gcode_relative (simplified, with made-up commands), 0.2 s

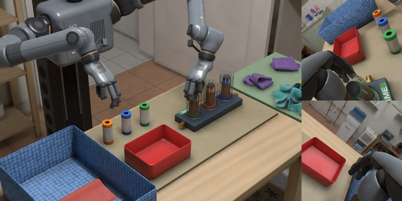R 534 -199 1070, 0 0 -100, 100 0 0, 66, tips 17 5 124, 27 87 125, 6 88 124, -13 40 67. L 596 158 975, -1 0 -100, -35 94 1, 49, tips 16 -13 124, 26 -78 124, 6 -79 124, -14 -43 56. Base. Camera 1739 -1017 1990, -64 54 -54, 65 76 -1

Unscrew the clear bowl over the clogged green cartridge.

T2 G91 G1 X-0.4 Y-0.3 Z-0.3 A0.2 B0.1 C16.4 S34.2
